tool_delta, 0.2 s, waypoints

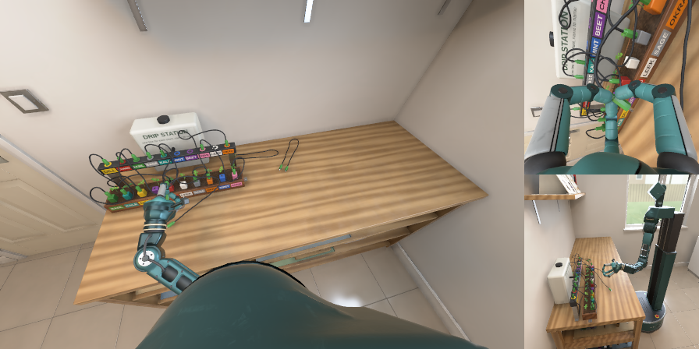R -357 552 370, -23 37 90, -16 90 -41, 7, tips 0 -8 133, 13 7 137, -11 6 137. Base. Camera 709, 0 77 64, 100 0 0

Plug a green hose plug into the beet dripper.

R448495520504489478493t500506495i480488484m519489484
